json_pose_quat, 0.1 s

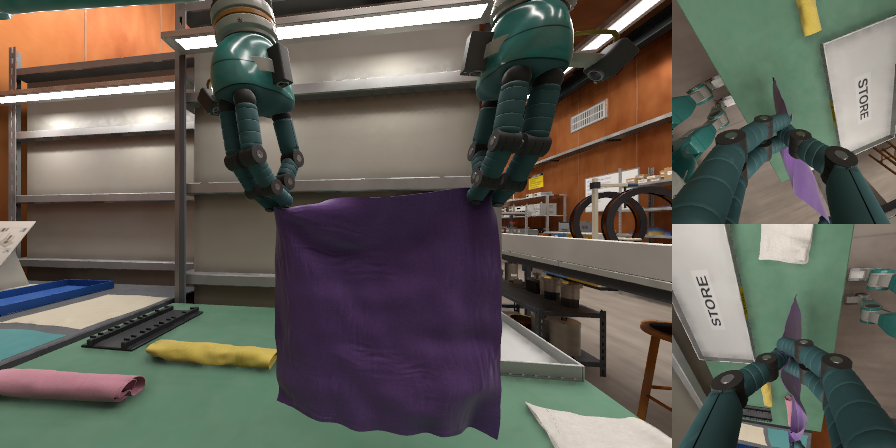R 452 -110 290, 18 14 -97, -98 2 -18, 0, tips 0 -3 146, 12 1 147, -12 5 148. L 449 105 286, 16 -14 -98, 90 -39 20, 0, tips 0 2 145, 12 -2 148, -12 -2 147. Base. Head 7 0. Camera 198 11 253, 99 12 0, 12 -99 0
{"right": {"position": [0.452, -0.110, 0.290], "rotation": [0.115, -0.699, 0.706, -0.015], "gripper": 0.000, "thumb": [0.000, -0.003, 0.146], "index": [0.012, 0.001, 0.147], "middle": [-0.012, 0.005, 0.148]}, "left": {"position": [0.449, 0.105, 0.286], "rotation": [0.102, 0.832, 0.544, 0.031], "gripper": 0.000, "thumb": [0.000, 0.002, 0.145], "index": [0.012, -0.002, 0.148], "middle": [-0.012, -0.002, 0.147]}, "base": [0.000, 0.000, 0.000], "head": [0.119, -0.001]}

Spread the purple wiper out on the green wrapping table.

{"right": {"position": [0.442, -0.112, 0.281], "rotation": [0.104, -0.698, 0.708, -0.007], "thumb": [0.000, 0.012, 0.138], "index": [0.012, -0.010, 0.142], "middle": [-0.012, -0.007, 0.142]}, "left": {"position": [0.439, 0.107, 0.276], "rotation": [0.096, 0.806, 0.583, 0.016], "thumb": [0.000, -0.009, 0.139], "index": [0.012, 0.009, 0.142], "middle": [-0.012, 0.008, 0.142]}}
